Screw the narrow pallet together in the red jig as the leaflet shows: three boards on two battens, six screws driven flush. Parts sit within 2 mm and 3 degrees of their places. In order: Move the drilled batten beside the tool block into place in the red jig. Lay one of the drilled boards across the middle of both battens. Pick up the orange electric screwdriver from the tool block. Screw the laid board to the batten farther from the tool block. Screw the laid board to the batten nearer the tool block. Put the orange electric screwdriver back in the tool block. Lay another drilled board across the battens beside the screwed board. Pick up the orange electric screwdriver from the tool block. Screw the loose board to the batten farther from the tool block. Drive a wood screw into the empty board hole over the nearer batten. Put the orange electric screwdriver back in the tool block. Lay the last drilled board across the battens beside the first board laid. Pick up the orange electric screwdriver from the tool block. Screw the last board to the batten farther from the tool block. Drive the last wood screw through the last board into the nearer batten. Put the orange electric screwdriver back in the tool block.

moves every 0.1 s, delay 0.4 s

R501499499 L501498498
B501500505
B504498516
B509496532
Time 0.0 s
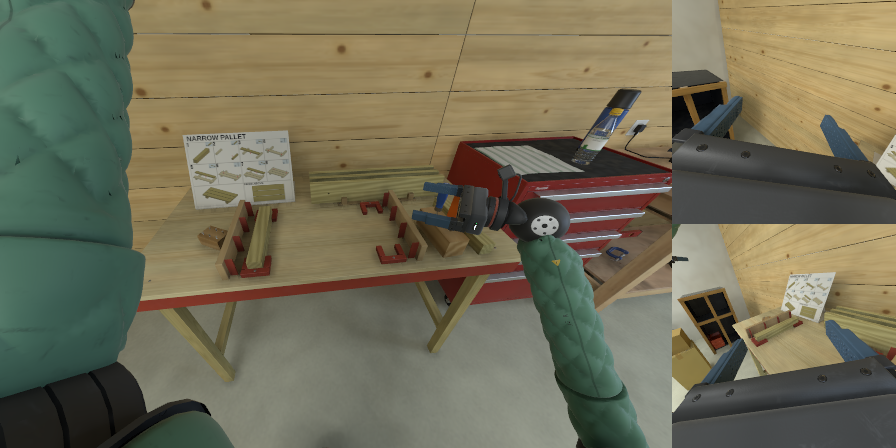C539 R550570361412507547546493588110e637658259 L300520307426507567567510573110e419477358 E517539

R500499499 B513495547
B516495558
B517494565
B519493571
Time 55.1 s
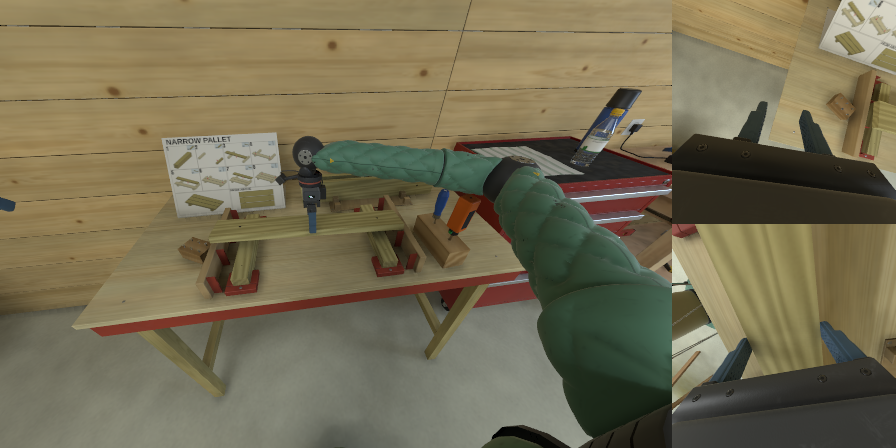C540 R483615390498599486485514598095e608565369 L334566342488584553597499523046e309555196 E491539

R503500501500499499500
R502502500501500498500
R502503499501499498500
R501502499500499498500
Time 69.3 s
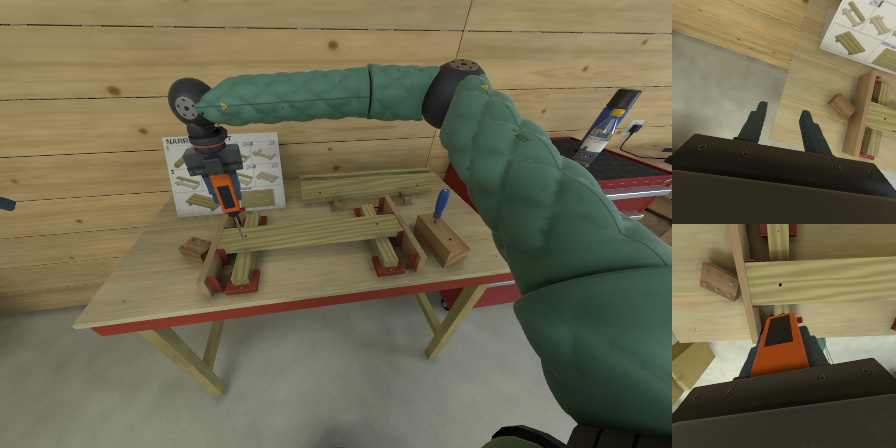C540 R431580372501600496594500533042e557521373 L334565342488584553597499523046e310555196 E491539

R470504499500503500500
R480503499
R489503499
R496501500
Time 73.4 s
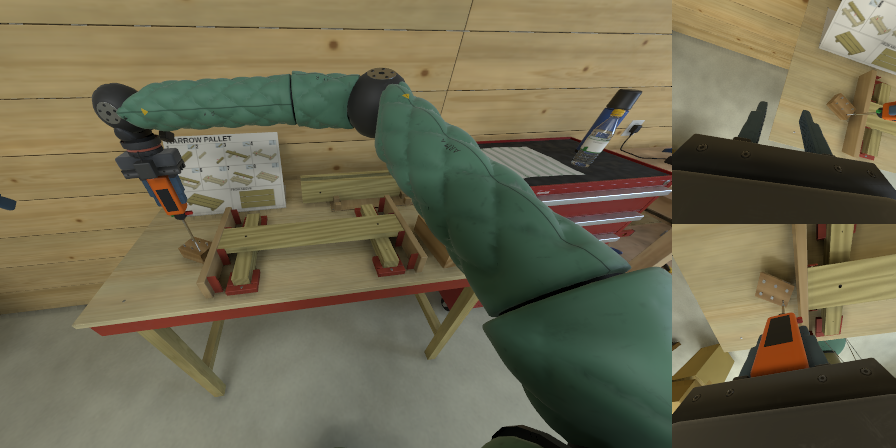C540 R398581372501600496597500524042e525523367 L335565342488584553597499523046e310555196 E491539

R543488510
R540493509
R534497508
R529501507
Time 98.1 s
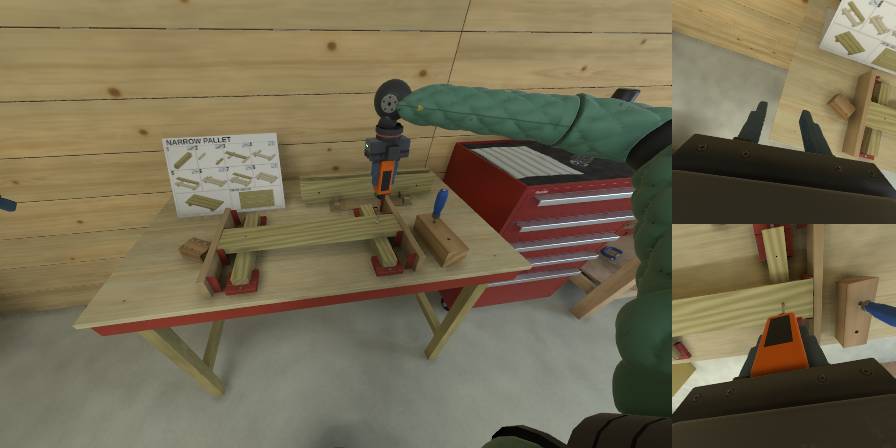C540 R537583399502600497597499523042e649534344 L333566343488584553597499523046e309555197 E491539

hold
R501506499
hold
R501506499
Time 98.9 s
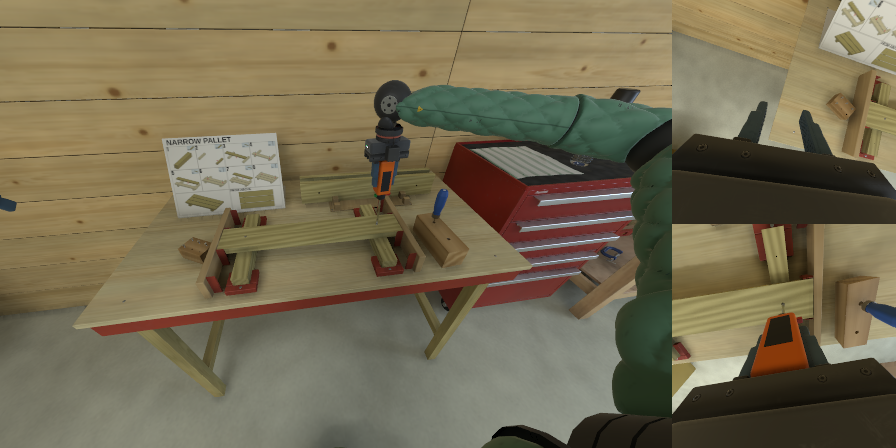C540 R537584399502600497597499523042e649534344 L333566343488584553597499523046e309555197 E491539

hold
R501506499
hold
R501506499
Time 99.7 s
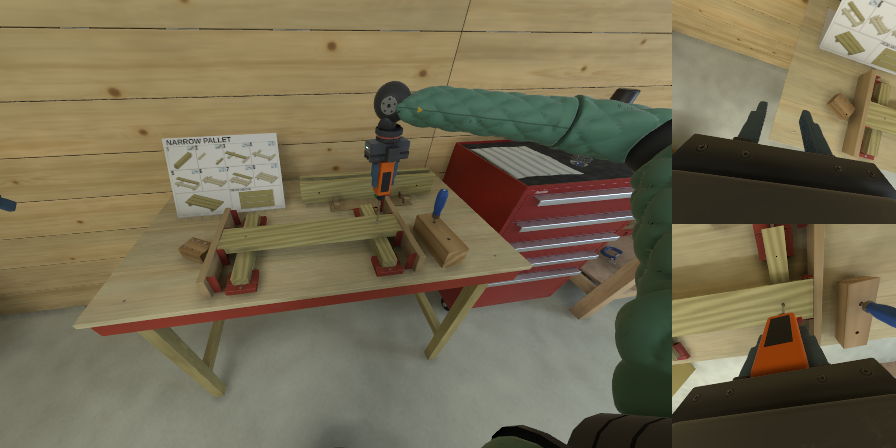C540 R537584399502600497597499523042e649534344 L333566343488584553597499523046e309555197 E491539

hold
R501506499
hold
R501507499
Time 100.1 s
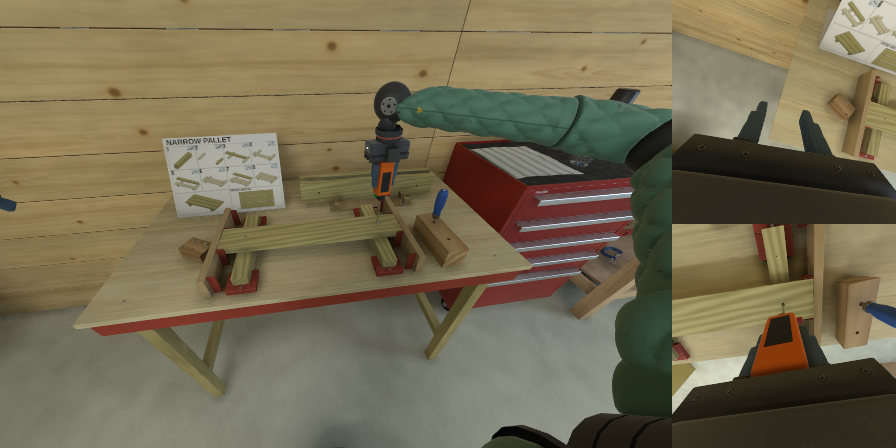C540 R537584399502600497597499523042e649534344 L333566343488584553597499523046e309555197 E491539

hold
hold
hold
R501507499
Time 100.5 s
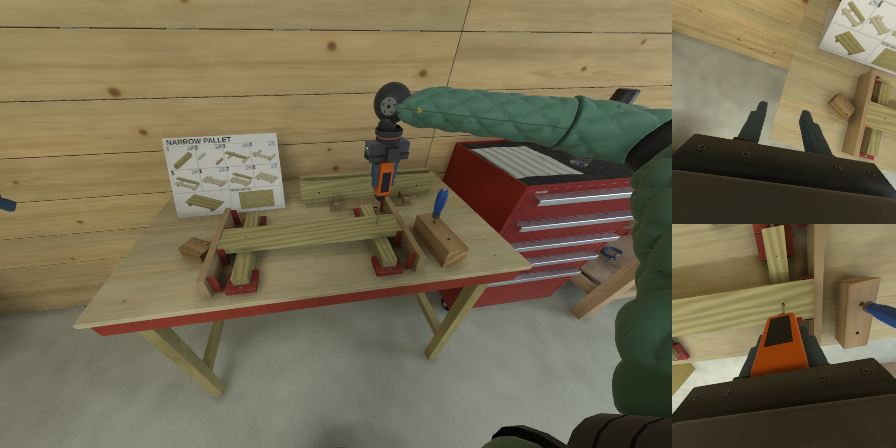C540 R537584399502600497597499524042e649534344 L333566343488584553597499523046e309555197 E491539

hold
hold
R501507499
hold
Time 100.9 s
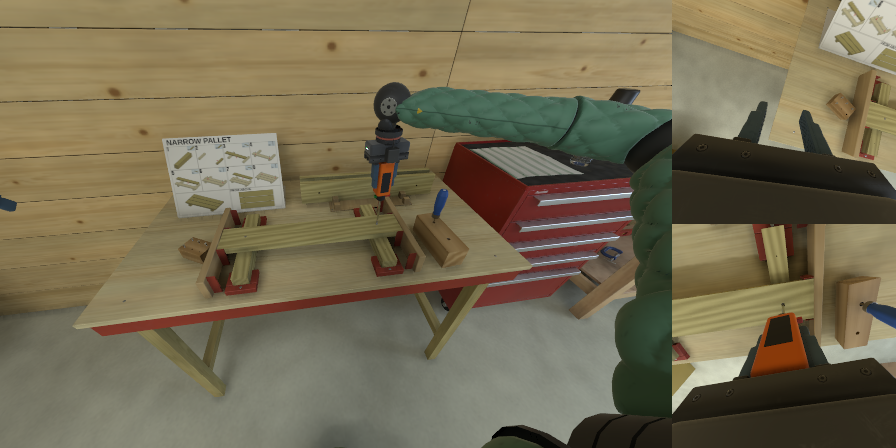C540 R537585399502600497597499524042e649534344 L333566343488584553597499523046e309555197 E491539

R501507499
hold
hold
R501508499
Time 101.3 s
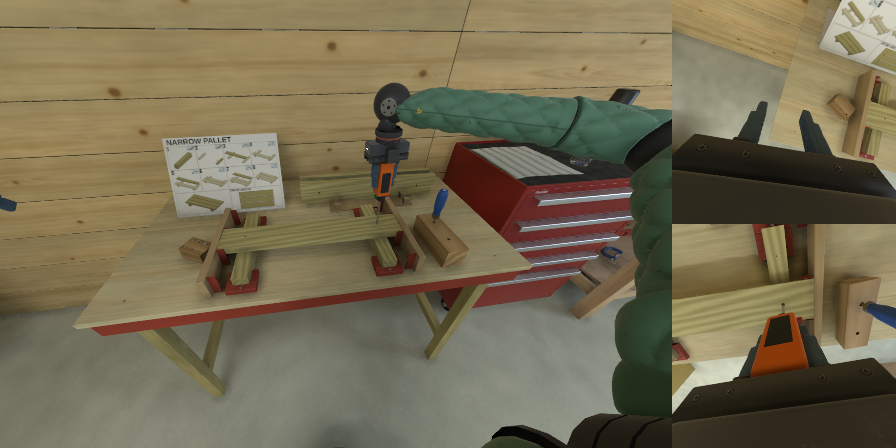C540 R537585399502600497597499524042e649535344 L333566343488584553597499523046e309555197 E491539

R501509499
hold
R501509499
R501509499
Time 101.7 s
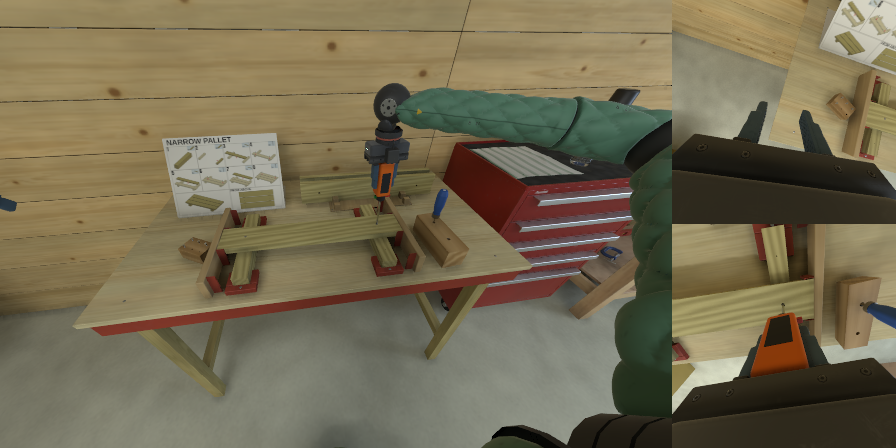C540 R537585399502600497597499524042e649535344 L333566343488584553597499523046e309555197 E491539

R501509499
R501509499
R501509499
R501509499
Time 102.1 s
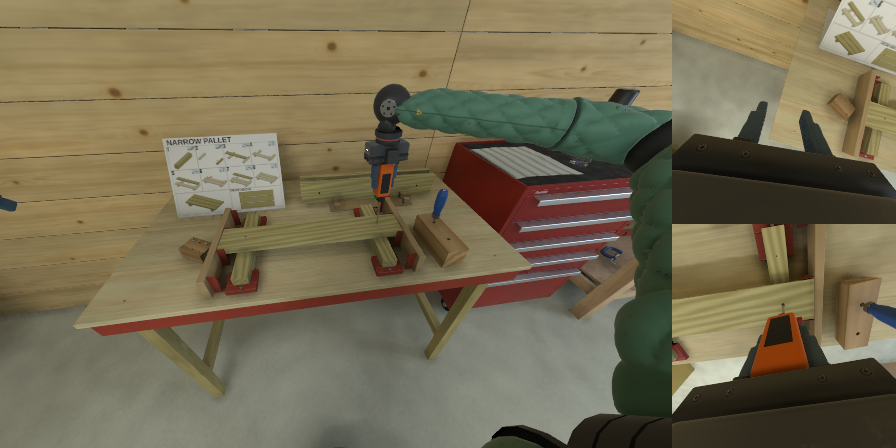C540 R537585399502600497597499524042e649535344 L333566343488584553597499523046e309555197 E491539

hold
R501509499
hold
R501509499500501501500
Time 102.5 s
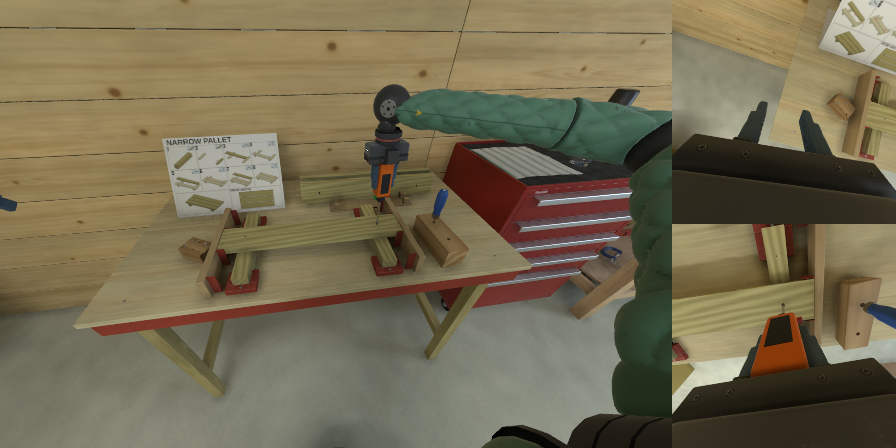C540 R537586399502600497597499524042e649535344 L333566343488584553597499523046e309555197 E491539

hold
R501509499
hold
R501509499
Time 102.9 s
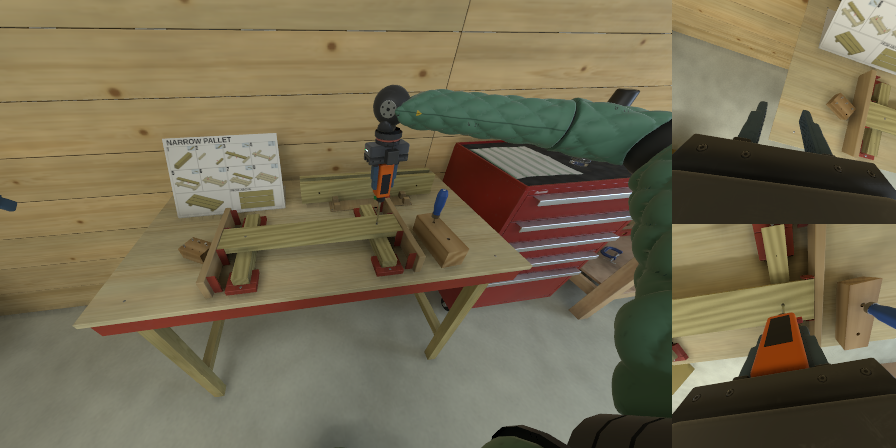C540 R537586399502600497597499524042e649535344 L333566343488584553597499523046e309555197 E491539

hold
R501509499
hold
R501509499
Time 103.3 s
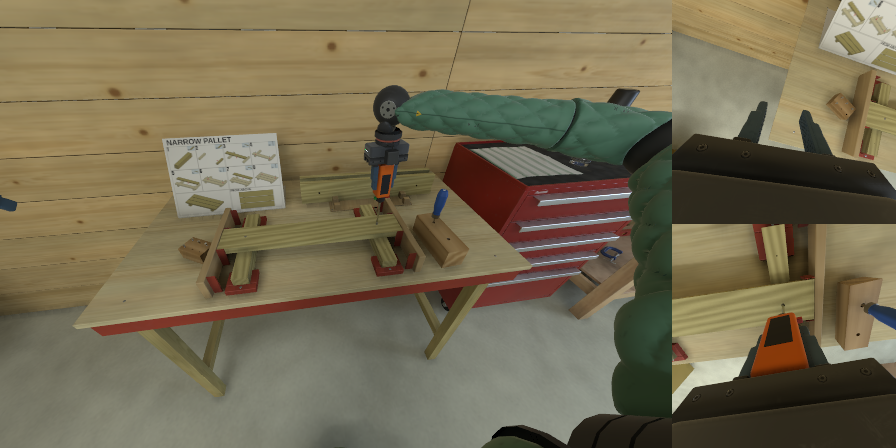C540 R537586399502600497597499524042e649535344 L333566343488584553597499523046e309555197 E491539

hold
R501509499
hold
R501510498
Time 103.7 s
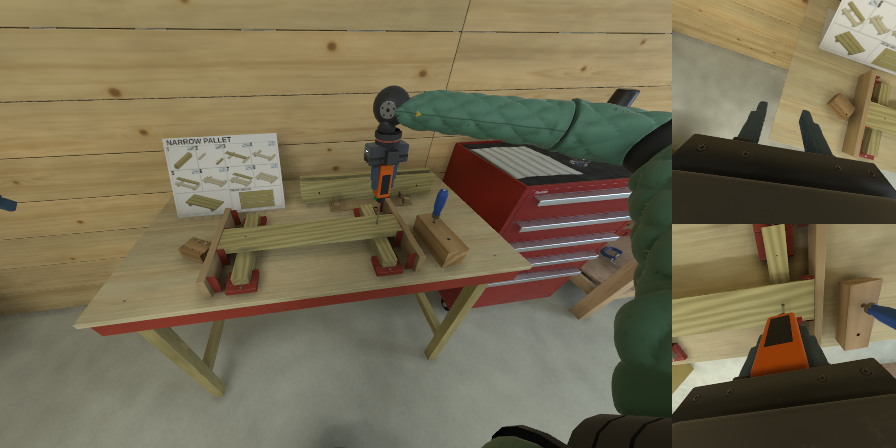C540 R537586399502600497597499524042e649535344 L333566343488584553597499523046e309555197 E491539

hold
hold
hold
R501510499
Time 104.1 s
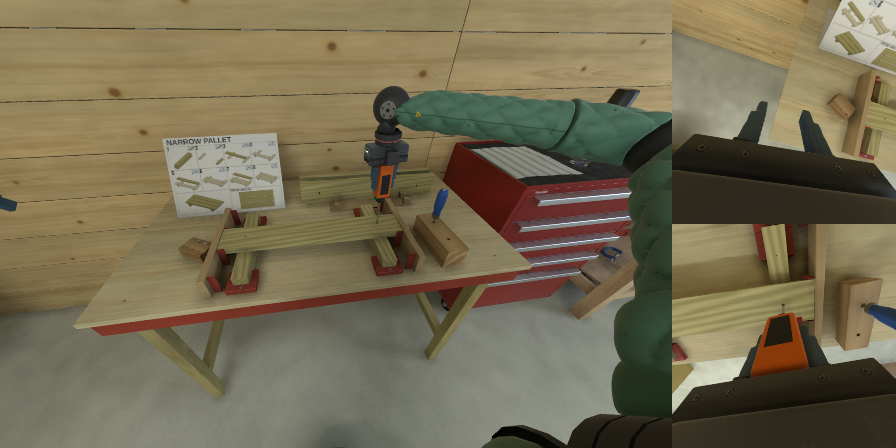C540 R537586399502600497597499524042e649535344 L333566343488584553597499523046e309555197 E491539

hold
hold
R501510499
hold
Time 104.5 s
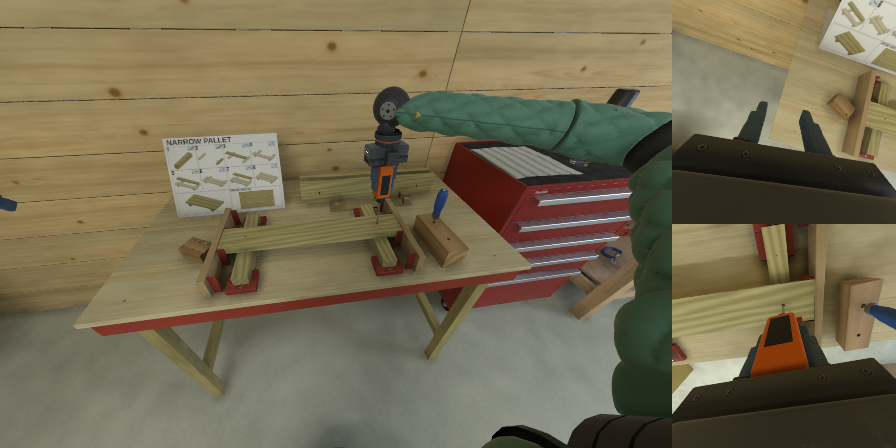C540 R537587399502600497597498524042e649535344 L333566343488584553597499523046e309555197 E491539

hold
R501510499
hold
hold
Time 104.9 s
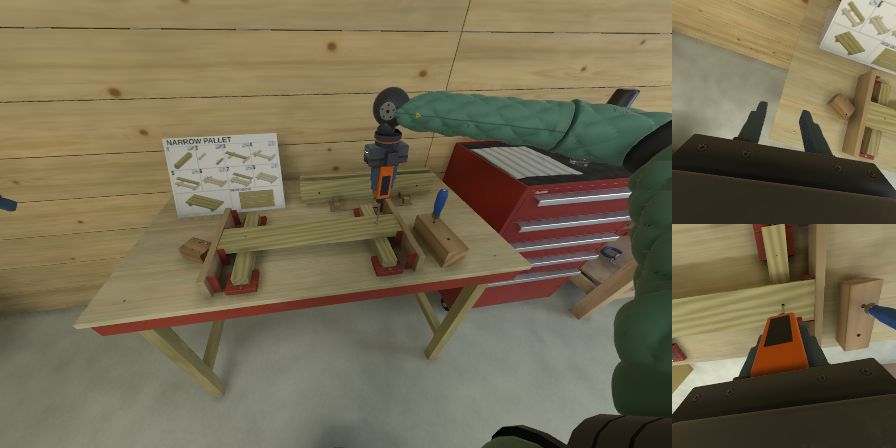C540 R537587399502600497597498524042e649535344 L333566343488584553597499523046e309555197 E491539

R501510499
hold
R501510499
hold
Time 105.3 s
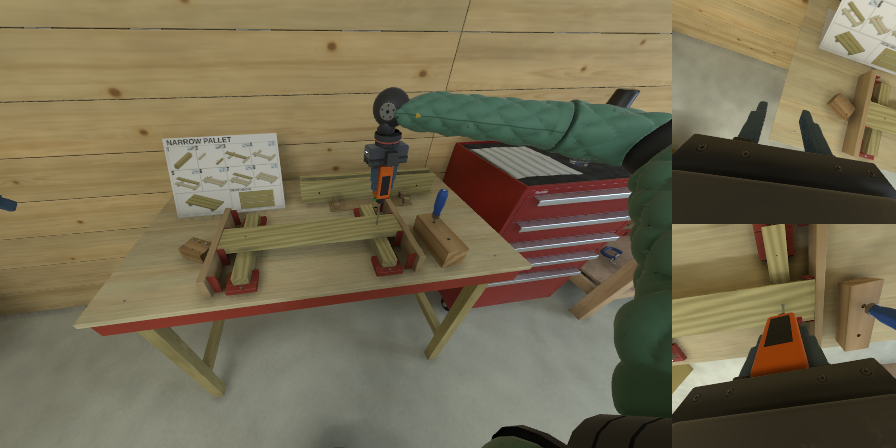C540 R537587399502600497597498525042e649536344 L333566343488584553597499523046e309555197 E491539

R501511499
hold
hold
hold
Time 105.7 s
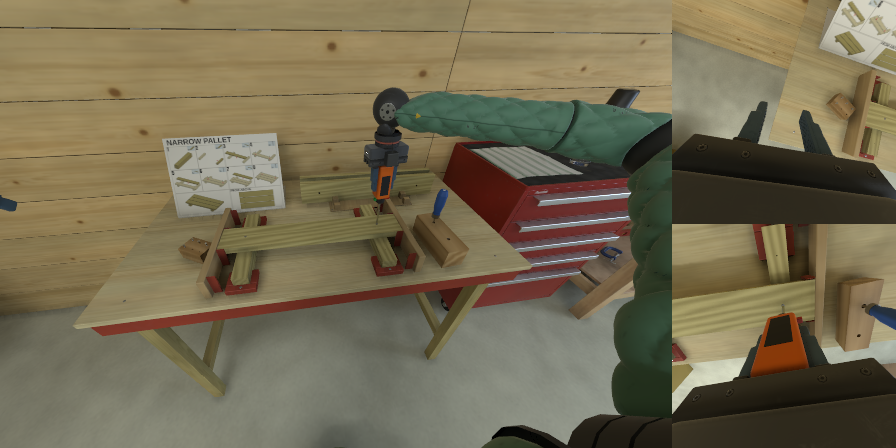C540 R537587399502600497597498525042e649536344 L333566343488584553597499523046e309555197 E491539

hold
R501511499
hold
hold
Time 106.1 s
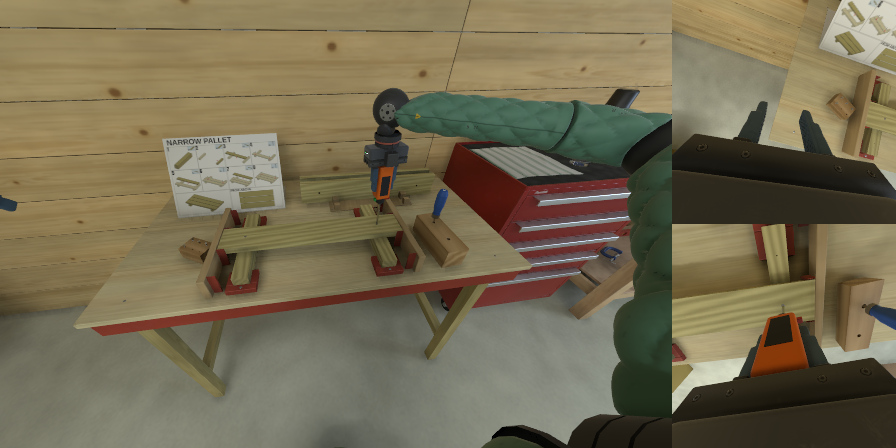C540 R537587399502600497597498525042e649536344 L333566343488584553597499523046e309555197 E491539

R502512498
R502513499
R501513499
R501513499
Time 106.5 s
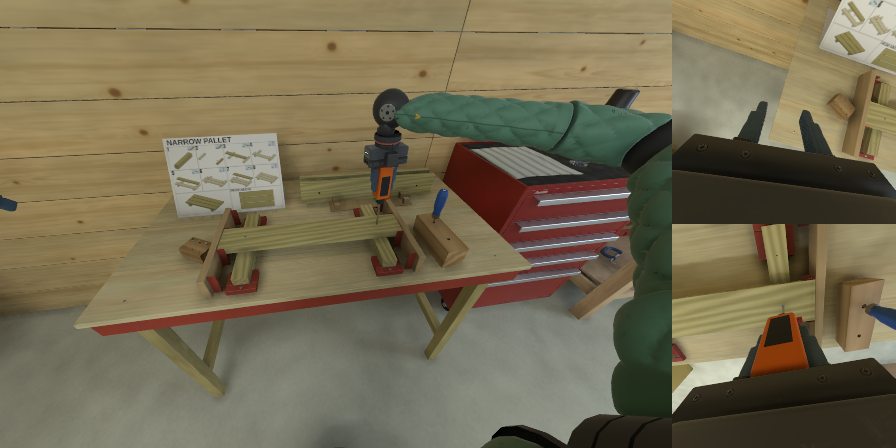C540 R537588399502600497597498525042e649536344 L333566343488584553597499523046e309555197 E491539

hold
R501513499
hold
R501513499
